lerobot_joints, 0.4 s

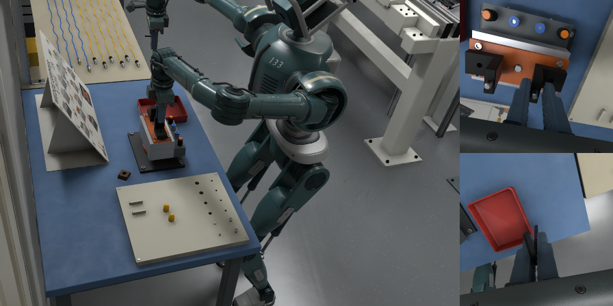R joints 94 72 -75 113 -82 107 -130, 390 -342 214, 0 0 -100, -13 -99 0, 5. L joints 103 11 -99 88 103 -84 -105, 448 -12 152, 1 0 -100, 0 100 0, 16. Torso joints 413. Base. Camera 821 1250 1155, -34 -68 -65, -93 34 13
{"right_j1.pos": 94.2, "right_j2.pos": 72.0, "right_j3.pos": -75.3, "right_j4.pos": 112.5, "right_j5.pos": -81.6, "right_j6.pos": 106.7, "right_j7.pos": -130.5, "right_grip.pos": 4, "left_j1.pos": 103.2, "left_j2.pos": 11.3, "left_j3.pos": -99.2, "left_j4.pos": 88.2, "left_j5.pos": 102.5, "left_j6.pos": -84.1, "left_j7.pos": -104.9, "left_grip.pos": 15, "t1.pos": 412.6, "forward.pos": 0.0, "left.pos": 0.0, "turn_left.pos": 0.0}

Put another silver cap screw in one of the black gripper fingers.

{"right_j1.pos": 94.1, "right_j2.pos": 72.0, "right_j3.pos": -75.3, "right_j4.pos": 112.6, "right_j5.pos": -81.6, "right_j6.pos": 106.7, "right_j7.pos": -130.4, "right_grip.pos": 0, "left_j1.pos": 107.5, "left_j2.pos": 15.0, "left_j3.pos": -97.2, "left_j4.pos": 90.9, "left_j5.pos": 106.6, "left_j6.pos": -87.1, "left_j7.pos": -102.6, "left_grip.pos": 15, "t1.pos": 413.2, "forward.pos": -0.1, "left.pos": 0.0, "turn_left.pos": 0.0}
